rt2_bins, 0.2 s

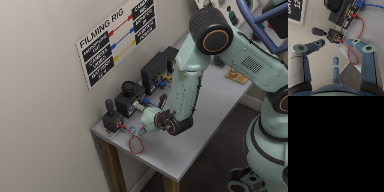R 473 53 137, 72 -40 -56, -49 27 -83, 63, tips 0 -40 146, 34 19 146, -34 20 146. Base. Camera 92 975 1309, 24 -64 -73, -96 -25 -9

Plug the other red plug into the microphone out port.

0 117 130 134 129 130 125 135 128 128 128 128 128 128 128 128 128 128 128 128
